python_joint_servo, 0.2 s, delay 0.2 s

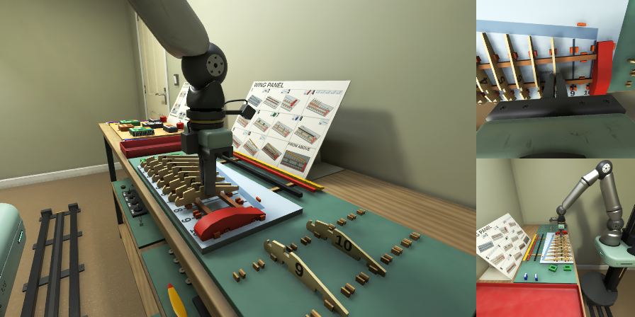R joints 19 19 15 121 -8 41 2, 457 -39 56, 0 0 -100, -1 -100 0, 3. Torso joints 489. Camera 265 -420 250, 54 78 -30, 82 -57 1
arm.servo_j([0.329, 0.331, 0.270, 2.112, -0.131, 0.713, 0.033])
arm.gripper.move(0.003)
torso.move(0.489)

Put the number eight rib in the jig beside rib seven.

arm.servo_j([0.323, 0.350, 0.264, 2.119, -0.140, 0.689, 0.040])
arm.gripper.move(0.000)
